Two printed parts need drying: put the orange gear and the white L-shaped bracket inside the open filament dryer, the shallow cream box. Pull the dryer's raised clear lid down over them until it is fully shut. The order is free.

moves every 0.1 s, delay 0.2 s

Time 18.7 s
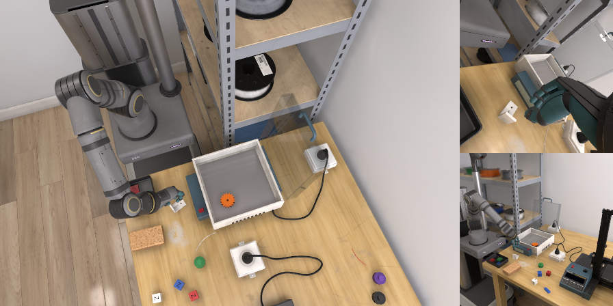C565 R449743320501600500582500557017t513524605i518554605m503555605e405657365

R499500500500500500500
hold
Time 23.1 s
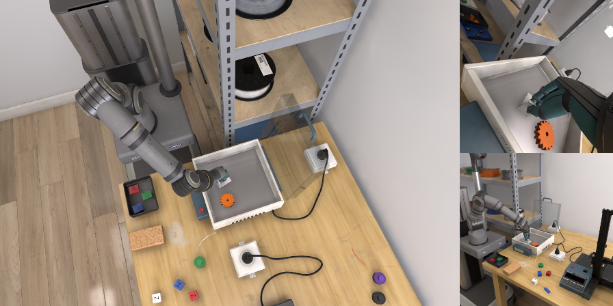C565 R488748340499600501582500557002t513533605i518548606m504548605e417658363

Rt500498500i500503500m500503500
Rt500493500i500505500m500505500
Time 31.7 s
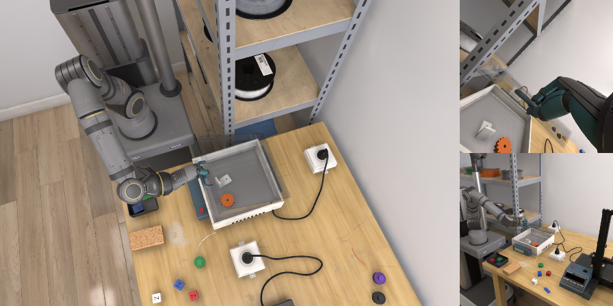C565 R476717332547585522581448527000t513532604i518544606m503544605e404653373

R484548495500499502500i499491496
R488541496
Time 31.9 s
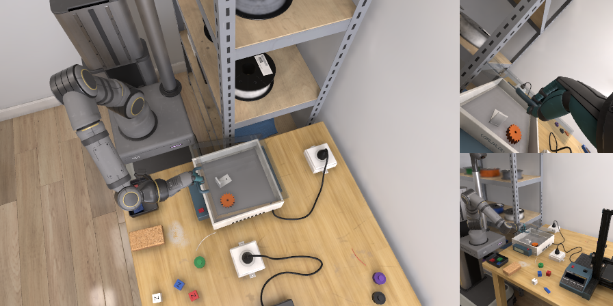C565 R473724331547585522581448527000t513533604i518544606m503544605e402655370

R492532497
R495524498
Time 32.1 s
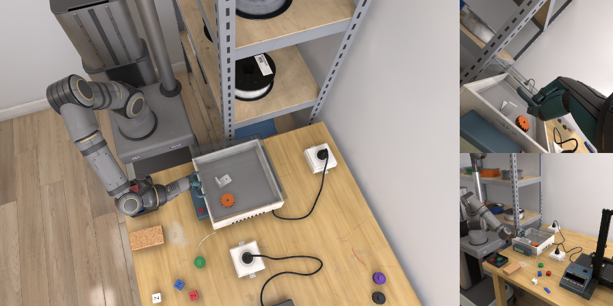C565 R471734330546586523581449527000t512534604i517544605m503544605e399659363

R496516498
R497509499
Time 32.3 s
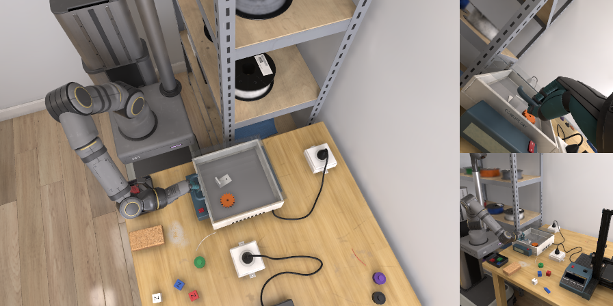C565 R470739330546586523582449527000t512534604i517544605m503543604e398662360

R498506499
R498505499
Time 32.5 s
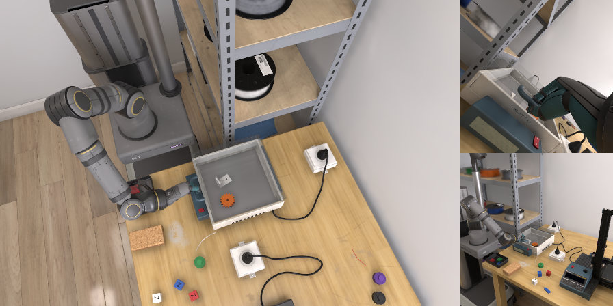C565 R470741329546586523582449527000t512535604i517544605m503543604e397663359

R498504499
R498504499t501507497
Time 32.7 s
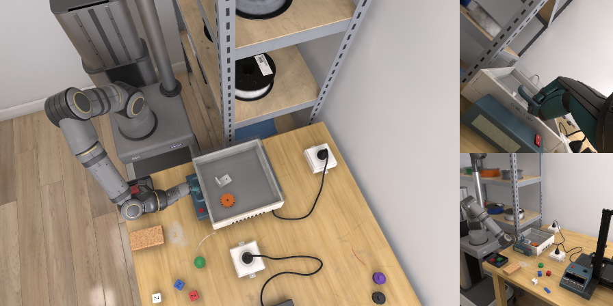C565 R469742329546586522582449527000t512535604i517544605m503543604e397663359

R498504499
R498505499
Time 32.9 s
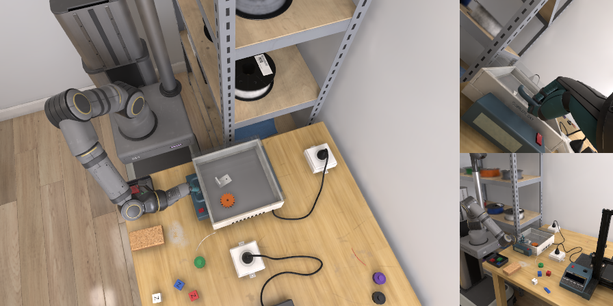C565 R469742329546586522582449527000t512535604i517544605m503543604e397663359

hold
hold
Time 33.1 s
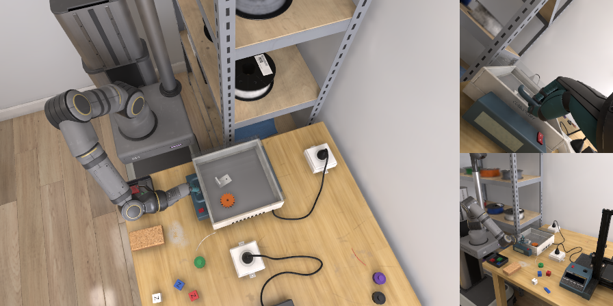C565 R469743329546586522582449527000t512535603i517544605m503543604e397664358

hold
Rt501503499i500495498
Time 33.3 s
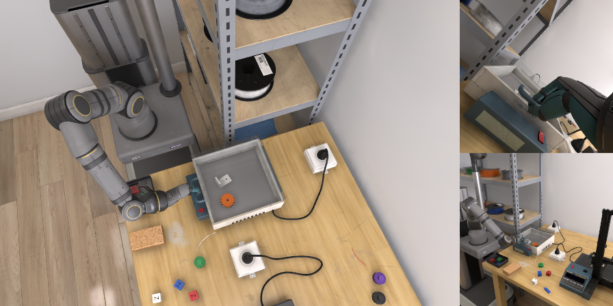C565 R469744329546586522582449527000t512535603i517545605m503543604e397664358

Rt500499500i500499500
R498499499i500501500m500501500
R499498499t500498500i500501500m500502500
R499498499t500498500i500501499m500503500
Rt500497500i500501499m500503500
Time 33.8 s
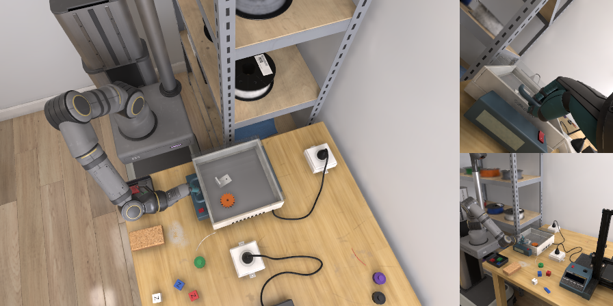C565 R469743329546586522582449527000t512534603i517547606m503544604e397664358

R499497499t500492501i500508499m500510500
R499496499i500509499m500511500
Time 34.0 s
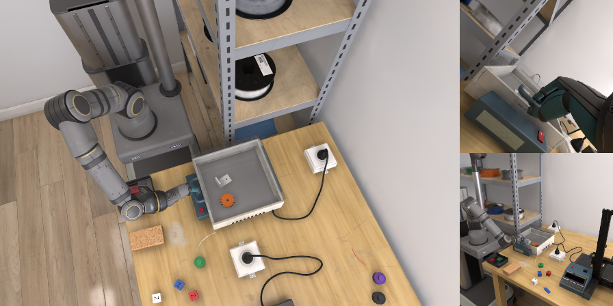C565 R469743329546586522582450527001t512533603i517548606m503546605e397664358

R496490498t501494501m500508500
R493481497i501502500
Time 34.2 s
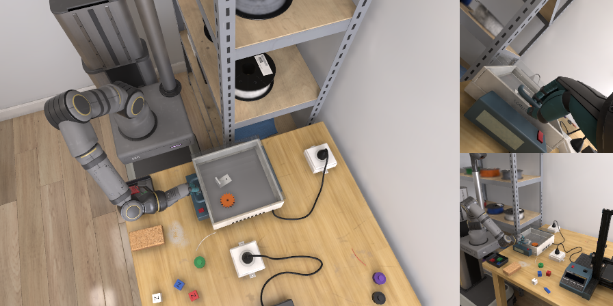C565 R469743329545586522582450528009t512529604i517551605m503551605e397663358

R489466495t501492500i501505501m500509501
R486453493t500487500i500510501m500512501
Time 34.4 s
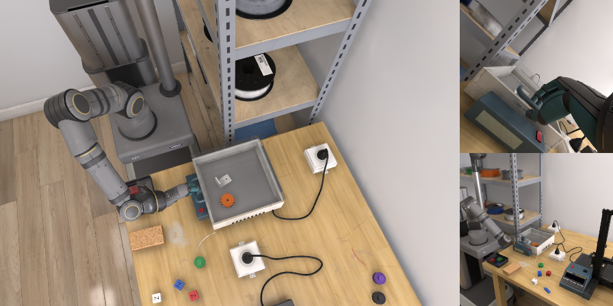C565 R468741329546586522582450528017t512526604i517556604m503555604e397662360

R487444494t500483500i500515500m500515500
R490441495t500483500i500516500m500514500
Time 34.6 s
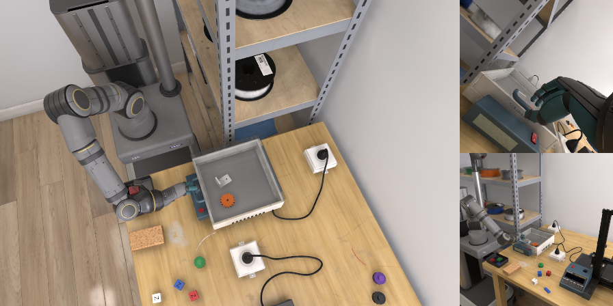C565 R466735328545586522582450528024t513522604i518558605m503559605e398659364

R494448497
R497459498
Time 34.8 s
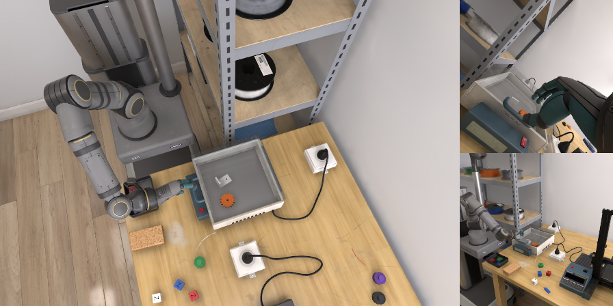C565 R464725327545586522582450528043t513512604i518567605m503569605e399655369

R499476499
hold
